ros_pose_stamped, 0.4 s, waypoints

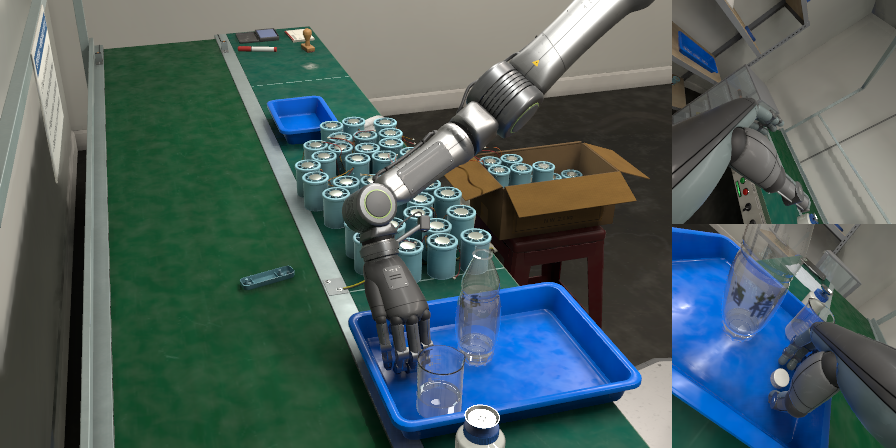R 691 -480 22, 0 1 -100, 61 79 1, 47, tips 18 23 148, 25 88 149, 5 88 149, -15 89 145, -33 91 130. L 685 377 277, 37 -92 9, -93 -37 2, 114, tips 18 13 147, 25 -124 148, 5 -124 149, -15 -125 145, -33 -123 122. Camera 1721 24 894, -75 -46 -48, -52 86 -2
right_pose: {position: {x: 0.6909, y: -0.4805, z: 0.0215}, orientation: {x: -0.323, y: -0.946, z: -0.003, w: 0.002}}
right_gripper: {position: 0.0470}
right_thumb: {thumb_x: 0.0181, thumb_y: 0.0230, thumb_z: 0.1477}
right_index: {index_x: 0.0252, index_y: 0.0876, index_z: 0.1492}
right_middle: {middle_x: 0.0048, middle_y: 0.0880, middle_z: 0.1493}
right_ring: {ring_x: -0.0146, ring_y: 0.0885, ring_z: 0.1450}
right_little: {little_x: -0.0328, little_y: 0.0909, little_z: 0.1298}
left_pose: {position: {x: 0.6847, y: 0.3765, z: 0.2765}, orientation: {x: 0.563, y: -0.372, z: 0.608, w: 0.418}}
left_gripper: {position: 0.1142}
left_thumb: {thumb_x: 0.0179, thumb_y: 0.0126, thumb_z: 0.1470}
left_index: {index_x: 0.0251, index_y: -0.1241, index_z: 0.1484}
left_middle: {middle_x: 0.0047, middle_y: -0.1245, middle_z: 0.1491}
left_ring: {ring_x: -0.0149, ring_y: -0.1253, ring_z: 0.1447}
left_little: {little_x: -0.0334, little_y: -0.1230, little_z: 0.1224}

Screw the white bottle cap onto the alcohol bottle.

right_pose: {position: {x: 0.6910, y: -0.4801, z: 0.0195}, orientation: {x: -0.323, y: -0.946, z: -0.003, w: 0.002}}
right_gripper: {position: 0.0343}
right_thumb: {thumb_x: 0.0182, thumb_y: 0.0289, thumb_z: 0.1477}
right_index: {index_x: 0.0251, index_y: 0.0796, index_z: 0.1492}
right_middle: {middle_x: 0.0048, middle_y: 0.0800, middle_z: 0.1493}
right_ring: {ring_x: -0.0146, ring_y: 0.0789, ring_z: 0.1450}
right_little: {little_x: -0.0329, little_y: 0.0827, little_z: 0.1298}
left_pose: {position: {x: 0.6850, y: 0.3764, z: 0.2763}, orientation: {x: 0.563, y: -0.372, z: 0.609, w: 0.418}}
